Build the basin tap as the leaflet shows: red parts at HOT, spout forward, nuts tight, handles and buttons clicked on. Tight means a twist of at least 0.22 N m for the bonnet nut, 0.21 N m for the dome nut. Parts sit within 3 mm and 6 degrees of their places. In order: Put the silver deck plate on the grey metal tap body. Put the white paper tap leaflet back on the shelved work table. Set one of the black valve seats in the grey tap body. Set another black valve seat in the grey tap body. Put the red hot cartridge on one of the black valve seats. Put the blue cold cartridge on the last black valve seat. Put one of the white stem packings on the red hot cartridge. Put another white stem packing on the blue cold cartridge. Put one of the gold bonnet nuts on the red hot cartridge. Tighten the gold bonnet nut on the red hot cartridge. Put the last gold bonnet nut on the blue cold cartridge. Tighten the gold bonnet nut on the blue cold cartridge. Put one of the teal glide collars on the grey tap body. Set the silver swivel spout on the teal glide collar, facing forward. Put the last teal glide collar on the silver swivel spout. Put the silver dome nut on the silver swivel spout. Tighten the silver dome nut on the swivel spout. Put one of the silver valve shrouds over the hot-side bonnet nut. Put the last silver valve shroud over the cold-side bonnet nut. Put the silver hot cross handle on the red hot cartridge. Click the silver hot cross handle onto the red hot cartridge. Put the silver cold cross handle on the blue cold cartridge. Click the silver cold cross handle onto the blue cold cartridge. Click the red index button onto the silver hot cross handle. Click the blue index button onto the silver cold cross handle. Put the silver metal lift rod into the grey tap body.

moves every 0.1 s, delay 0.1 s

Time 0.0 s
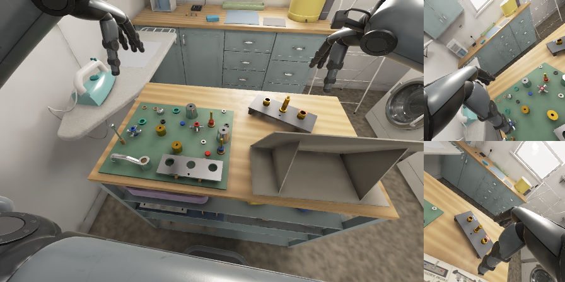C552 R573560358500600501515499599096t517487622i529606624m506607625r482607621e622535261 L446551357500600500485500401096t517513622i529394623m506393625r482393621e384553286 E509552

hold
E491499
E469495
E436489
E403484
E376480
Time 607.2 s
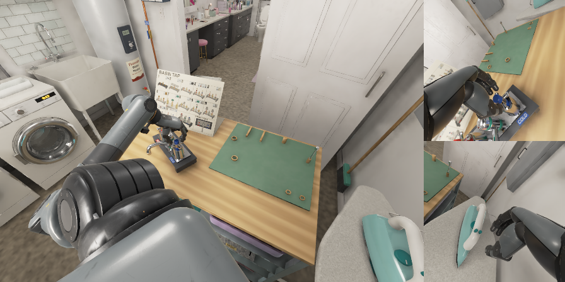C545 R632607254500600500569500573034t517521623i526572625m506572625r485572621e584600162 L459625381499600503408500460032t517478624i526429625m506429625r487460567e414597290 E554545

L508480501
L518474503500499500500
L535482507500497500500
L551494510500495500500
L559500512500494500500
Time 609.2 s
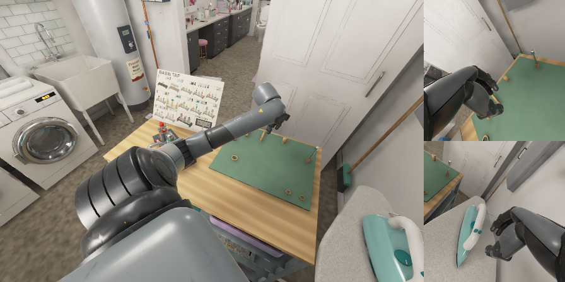C545 R632607254501600500569500573034t517521623i526572625m506572625r485572621e584600162 L565620393500600501428501431032t517478624i526429625m506429625r487460567e472598336 E554545

L559502485501494500500
L559502482501494500500
L559502481500494499500
L558502481500495499500
L552503482501495499500
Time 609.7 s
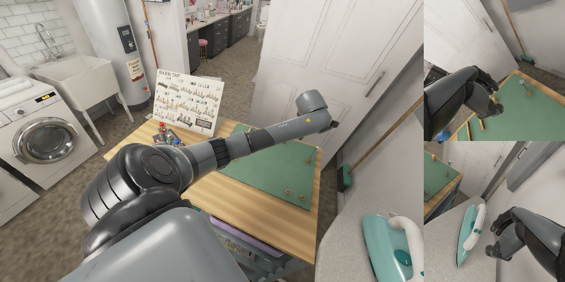C545 R632607254500600500569500573034t517521623i526572625m506572625r485572621e584600162 L600621385501600501437501422032t517478624i526429625m506429625r487460567e500593333 E554545

L543505485501495499500
L527509490
L512511496
L502509499
hold
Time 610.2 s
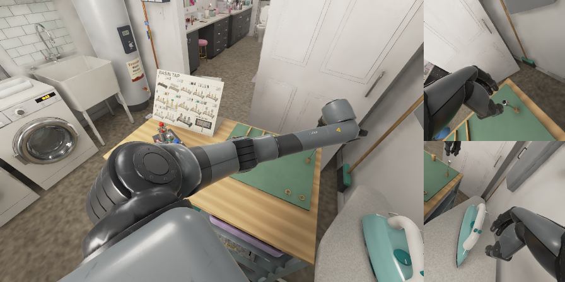C545 R631607254500600500569500573034t517521623i526572625m506572625r485572621e584600162 L615625380501600502441502419032t517478624i526429625m506429625r487460567e517586327 E554545

L500501499500500500500
hold
hold
L500504500t500496500i500503500m500503500
L499509500i500501500m500501500
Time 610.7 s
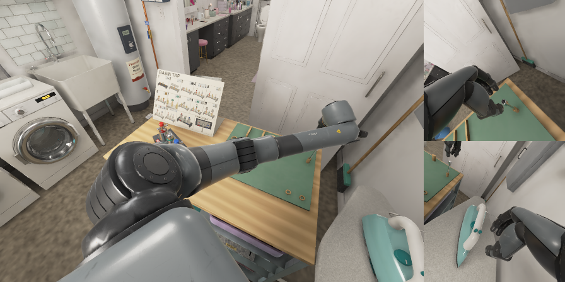C545 R631607254500600500569500573034t517521623i526572625m506572625r485572621e584600162 L616625380502600502441502419032t517478624i526429625m506429625r487460567e517586326 E554545

L499515500t501493498i500503499m500503499r500500498
L500519501t500499500i500501500m500501500r500501500
L500520500t500497499i500502500m500502500r500500499
L500518499500501500500t500496500i500503500m500502500r500500497
L501513499t500501500i500499500m500499500r500500501
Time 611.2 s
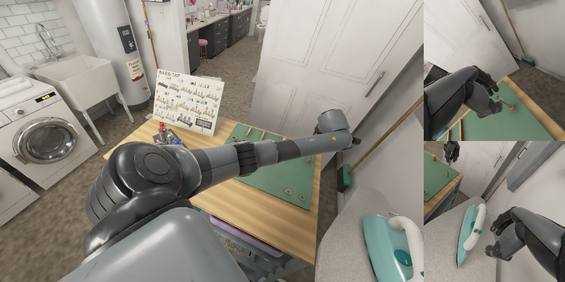C545 R631607254500600500569500573034t517521623i526572625m506572625r485572621e584600162 L616634380501600501441502419024t517472623i525432625m506432624r487460566e518588325 E554545

L500507500500500500500t500498500i500501500m500502500r500500501
L500503500t500502500m500501500r500500503
hold
hold
hold
Lt500497500i500504500m500504500
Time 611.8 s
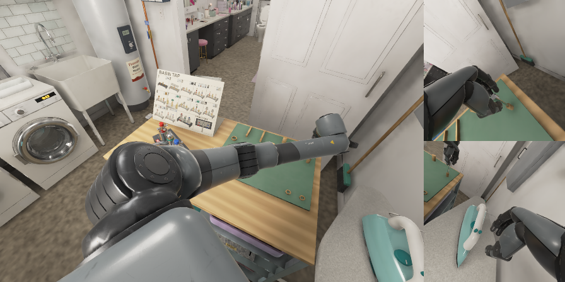C545 R632607254500600500569500573034t517521623i526572625m506572625r485572621e584600162 L616637379501600501441502419022t517472623i525434624m506434624r487460567e518588324 E554545

hold
Li500505500m500504500
Lt500497500i500505500m500505500
Li500505500
Lt500497500i500505500m500505500
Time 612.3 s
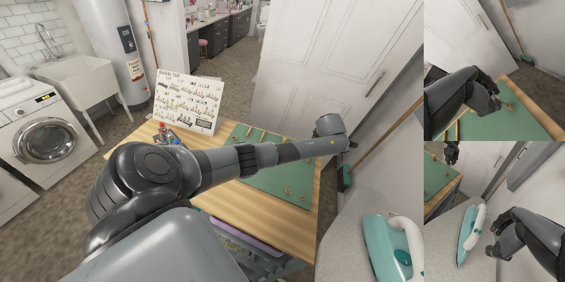C545 R632607254500600500569500573034t517521623i526572625m506572625r485572621e584600162 L616637380501600501441502419012t517468623i525440625m506439624r487460567e518588324 E554545

Li500505500m500505500
Lt500502500i500501500m500505500
Lt500499499i500502499m500501499
Lt501492498i500503498m500501498r500500498
Lt501489497i500504498m500501498r500500497
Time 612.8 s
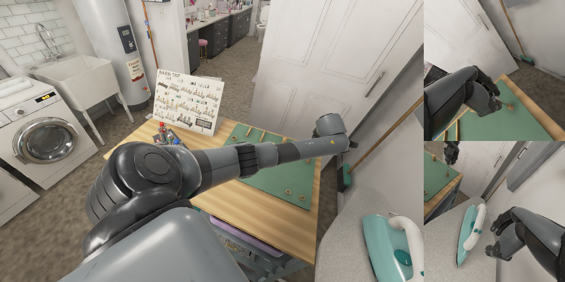C545 R632607254500600500569500573034t517521623i526572625m506572625r485572621e584600162 L616637380501600501441502419009t517469623i524443624m506444624r487460567e518588324 E554545

Lt501490498m500502499
L500498500t501492498m500503499r500500497
L500495500i500505499r500500497
L500491500m500504498r500500497
L499486500i500506498r500500497
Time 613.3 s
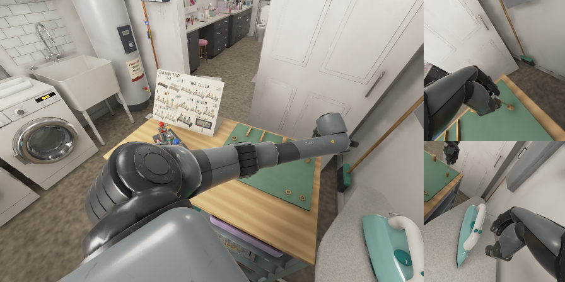C545 R632607254500600500569500573034t517521623i526572625m506572625r485572621e584600162 L616636380501600501441502419007t517466623i524443624m506443624r487460562e518588324 E554545

L499482500t501492498r500500497
L500482500t501491498m500504499
L500484499r500499497
L500489499t501490497
L500494500i499506498m500504498
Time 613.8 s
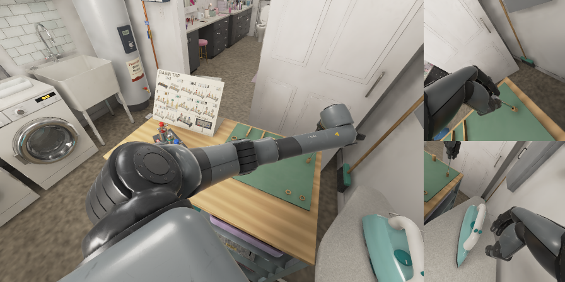C545 R632607254500600500569500573034t517521623i526572625m506572625r485572621e584600162 L616628380501600501441502419006t517466623i524443624m506443624r487459558e518587325 E554545

Lr500499499
Lt501490497
hold
Li499507498m500505498r500499499
L495499501t501489497
L488499505500498500500r500499500
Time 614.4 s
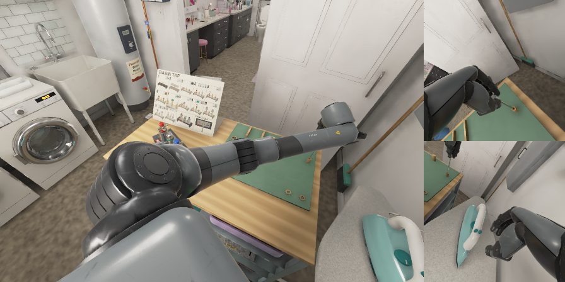C545 R632607254500600500569500573034t517521623i526572625m506572625r485572621e584600162 L616627380501600501441502419006t517466623i524443624m506443624r487458557e518587326 E554545

L480499508500496500500
L476499510500496500500e480508509
L468499513500495500500
L459498516500492500500
L451498518500491500500
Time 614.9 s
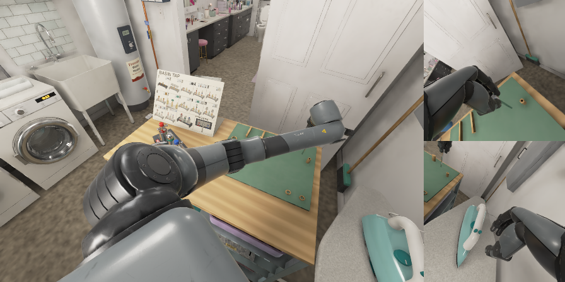C545 R632607254500600500569500573034t517521623i526572625m506572625r485572621e584600162 L604626384501600502446502416006t517466623i524443625m506443624r486457557e508592329 E554545

L448498519500491501500
L447498518500491501500
L447498517500491500500
L447498517500491500500
L446497516500490501500
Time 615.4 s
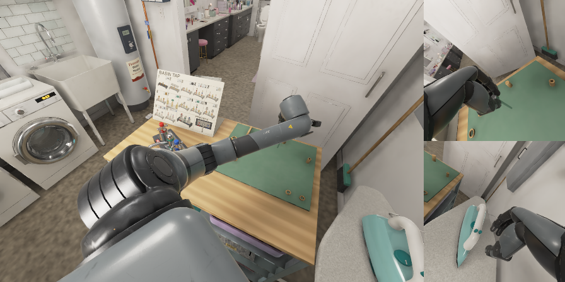C545 R632607254500600500569500573034t517521623i526572625m506572625r485572621e584600162 L577625393501600503461503408006t517466623i524443625m506443624r486457557e488600332 E554545

L446497515500490501500e463505501
L445498514500491501500
L444498513499492500500
L445498511499493500500
L445498510500493500500
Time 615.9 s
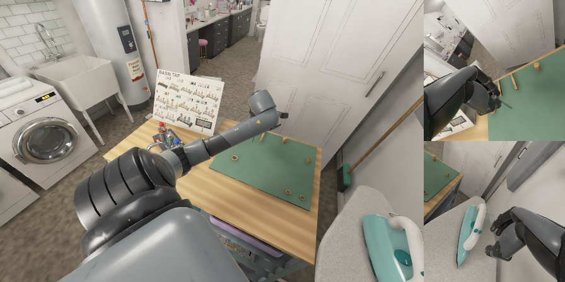C545 R631607254500600500569500573034t517521623i526572625m506572625r485572621e584600162 L547623401501600503477503403006t517466623i524443625m506443624r486457557e468603331 E554545

L445498509500493501500t502489496
L444498507500493501500
L444498505500494500500
L444498503500494500500
L444498500500493500500e466498482
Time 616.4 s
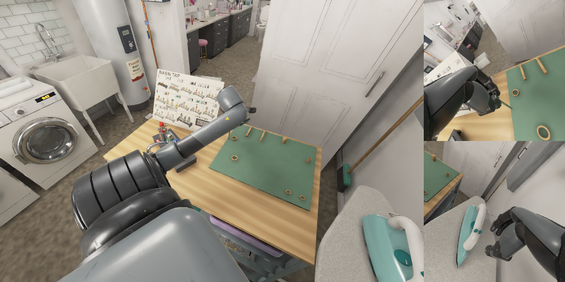C545 R632607254500600500569500573034t517521623i526572625m506572625r485572621e584600162 L517622405500600504489504401006t517466623i524443625m506443624r486457557e449604324 E554545

L444499498500493500500
L444498497500493501500
L444498497500493501500
L444498497500493500500
L444499496500494500500
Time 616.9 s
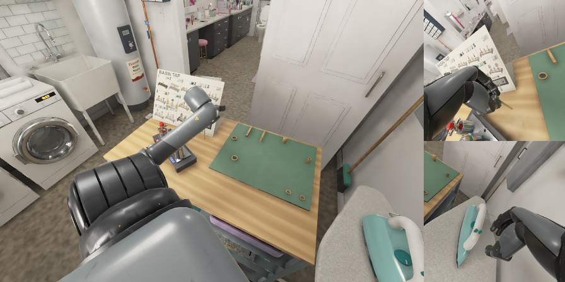C545 R632607254500600500569500573034t517521623i526572625m506572625r485572621e584600162 L487620404500600504502504400006t517466623i524443625m506443624r486457557e432603313 E554545

L444499496500494500500
L449500497500494500500
L458501497500495501500e486495483
L472505498500496501500
L486509499
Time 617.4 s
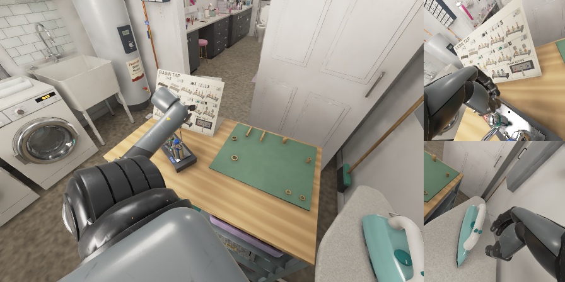C545 R632607254500600500569500573034t517521623i526572625m506572625r485572621e585600162 L459620402500600505512505401006t517466623i524443625m506443624r486457557e423602300 E554545

L496509500
hold
hold
hold
L500502499502500499500
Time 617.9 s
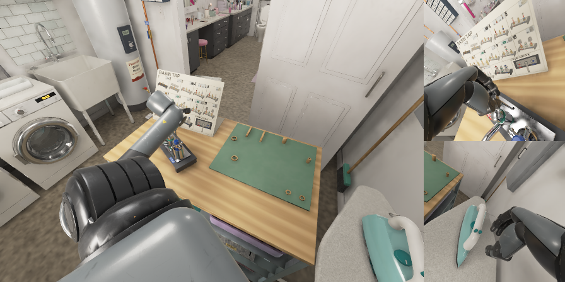C545 R632607254500600500569500573034t517521623i526572625m506572625r485572621e584600162 L455623402499600505514505401006t517466623i524443625m506443624r486457557e422603298 E554545

L501504499503501499500
L501504499502501499500
hold
hold
hold
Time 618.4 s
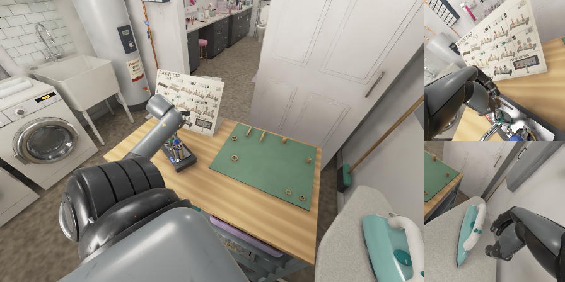C545 R632607254500600500569500573034t517521623i526572625m506572625r485572621e584600162 L456624402500600508514507401006t517466623i524443625m506443624r486457557e422604296 E554545

L499503500501499500500
L499506501
L499508501
L500509500
L500513500
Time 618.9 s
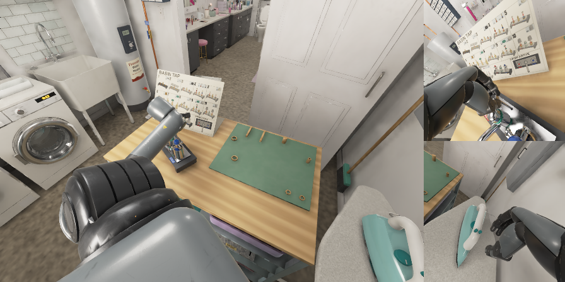C545 R632607254500600500569500573034t517521623i526572625m506572625r485572621e584600162 L455626402500600508514508401006t517466623i524443625m506443624r486457557e423604295 E554545

L500515500
L500513500
L500509499
L500504499
L501501500
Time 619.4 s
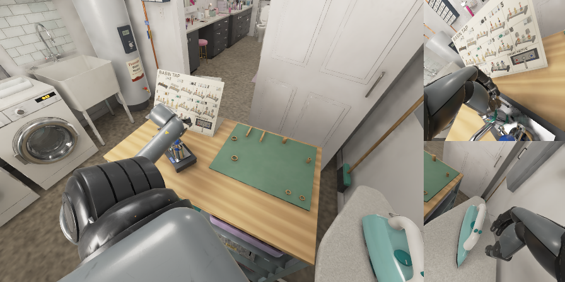C545 R632607254500600500569500573034t517521623i526572625m506572625r485572621e584600162 L455633402500600508514508401006t517466623i524443625m506443624r486457557e424606293 E554545

hold
L500500500t503489497i499508497m500504498
Lt502492498i499506498m500503499
Lt500497499i500502499m500501499
L500499500t499500500i500499500m500499500
Lt500501500i500498500m500498500
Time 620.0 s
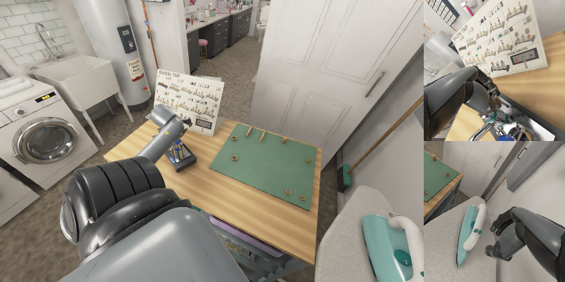C545 R632607254500600500569500573034t517521623i526572625m506572625r485572621e584600162 L455633402500600508514508401007t517467623i524443625m506443624r486457557e424606293 E554545

Lt500502500i500498500m500498500
Lt500502500i500498500m500498500
Lt500506500i501493500m500493500r500501501
Lt500507500i501491500m500491500r500501505
Lt500505500
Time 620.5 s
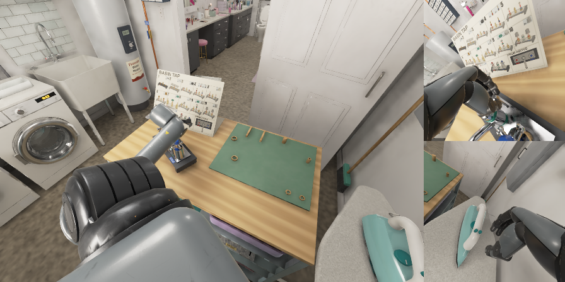C545 R632607254500600500569500573034t517521623i526572625m506572625r485572621e584600162 L455633402500600508514508401014t517470623i525439625m506439624r486457557e424606293 E554545

Lr500501505
Lr500501505
hold
L500499500r500501504
L500497500
